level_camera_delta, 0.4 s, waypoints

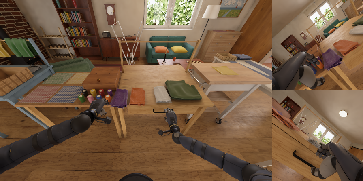R 248 663 443, 0 71 71, 0 -71 71, 42, tips 15 18 125, 21 75 125, 4 75 125, -12 76 122, -27 78 109. L -198 481 368, 4 91 42, -6 43 -90, 42, tips 15 -18 124, 21 -75 126, 4 -75 125, -13 -76 122, -28 -78 109. Base. Head 0 41. Camera 1437, 0 66 75, 100 0 0

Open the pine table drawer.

R501502504500500500498t500502500i500499500m500499500r500495500l500495500 L500500500500500500499t500500500i501499499m500500500r500500500 B500500500
